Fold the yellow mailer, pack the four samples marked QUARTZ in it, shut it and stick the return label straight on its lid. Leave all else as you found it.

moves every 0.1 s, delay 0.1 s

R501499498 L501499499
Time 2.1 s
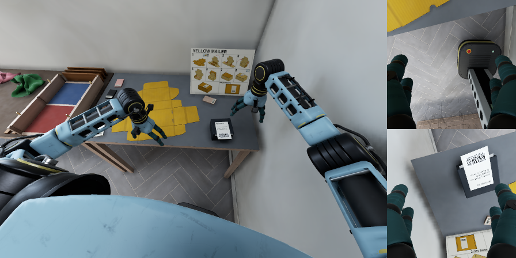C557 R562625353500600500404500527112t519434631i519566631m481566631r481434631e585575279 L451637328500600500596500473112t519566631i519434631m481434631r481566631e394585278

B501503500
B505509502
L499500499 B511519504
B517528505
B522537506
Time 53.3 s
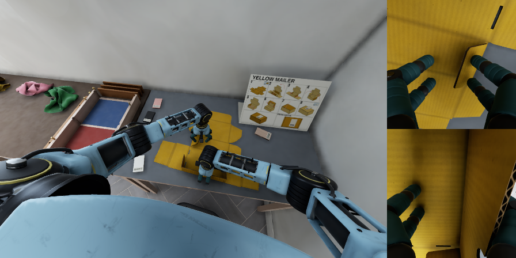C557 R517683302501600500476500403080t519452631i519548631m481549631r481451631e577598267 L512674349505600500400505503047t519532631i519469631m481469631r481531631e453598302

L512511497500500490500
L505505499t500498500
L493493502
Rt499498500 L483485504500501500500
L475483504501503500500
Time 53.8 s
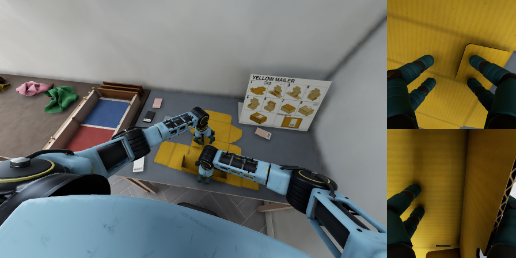C557 R517683302501600500476500403080t519452631i519548631m481549631r481451631e577598267 L517677348518598500402518503045t518530631i519469631m481469631r481531631e452600300

L472487503502505500500t500500501
Rt499497500 L470494500503508501500e467498500
L470499498505511501500t500501500
L469503496505513501500
Rr500501501 L471504496505512501500
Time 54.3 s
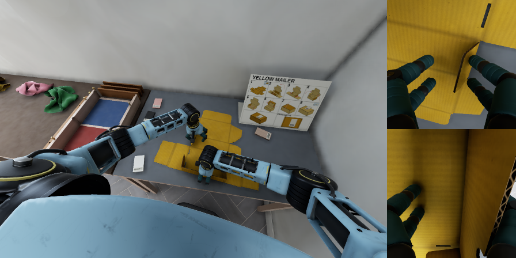C557 R517683302501600500476500403080t519452631i519548631m481549631r481451631e577598267 L504672348517598503402517514045t518530631i519469631m481469631r481531631e436600299

Ri500501500 L479503498503509501500
L490502499
hold
L500501500500500500500
hold
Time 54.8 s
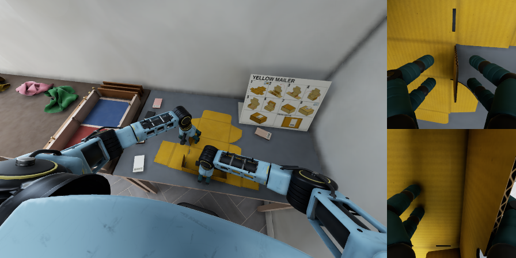C557 R517683302500600500476500403081t518451631i519549631m481549631r481451631e578598267 L497673347517598505404515524046t518531631i519469631m481469631r481531631e431599298

hold
hold
Ri500499500
Rt500497500 L501500501
L501501502
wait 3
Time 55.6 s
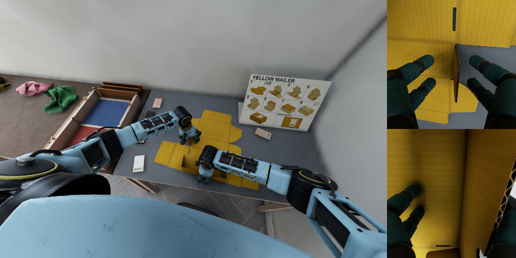C557 R517683302500600500476500403081t518451631i519549631m481549631r481451631e578598267 L498673347517598505404515524046t518531631i519469631m481469631r481531631e431599298

Lt500509500i500491500m500509500r500493500
Lt500518500i500484500m500509501r500492501
Li500485500m500516497r500484497
Li500489500m500516496r500484496
Li500494500m500515495r500484495
Lm500515494r500485494
